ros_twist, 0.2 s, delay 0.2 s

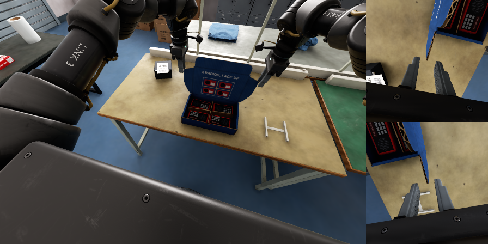R 696 -183 220, 0 8 -100, 100 3 0, 28. L 690 196 221, 1 -8 -100, -100 -2 -1, 27. Base. Head 17 56. Camera 117 20 622, 54 16 -83, 29 -96 0

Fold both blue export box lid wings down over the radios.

right_twist: {linear: {x: 0.000, y: 0.006, z: -0.014}, angular: {x: 0.00, y: 0.00, z: 0.00}}
right_gripper: {position: 0.000}
left_twist: {linear: {x: 0.004, y: -0.010, z: -0.007}, angular: {x: 0.00, y: 0.00, z: 0.00}}
left_gripper: {position: 0.000}
cmd_vel: {linear: {x: 0.000, y: 0.000}, angular: {z: 0.00}}
head: {pan: 0.00, tilt: 0.00}
